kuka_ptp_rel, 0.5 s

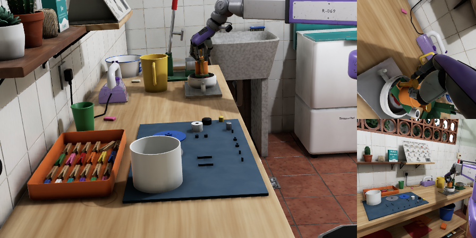R joints 69 91 159 19 -60 -62, 357 -665 147, -15 -23 -96, 95 -32 -7, 16, tips 15 31 122, 24 63 123, 5 62 123, -9 30 74, -17 31 65. Torso joints 687. Base. Camera 1371 894 513, -47 -82 -32, -86 51 -6

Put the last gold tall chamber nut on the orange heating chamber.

PTP_REL {A1 -6.88, A2 -0.07, A3 5.6, A4 -33.84, A5 -1.25, A6 59.48}
GRIP(2.9)
SET_thumb({thumb_x -2.6, thumb_y -14.9, thumb_z 5.2})
SET_index({index_x 1.7, index_y 10.4, index_z 2.0})
SET_middle({middle_x -0.5, middle_y 8.9, middle_z 3.9})
SET_ring({ring_x 0.3, ring_y 0.5, ring_z 1.1})
SET_little({little_x -0.7, little_y 0.2, little_z -0.5})
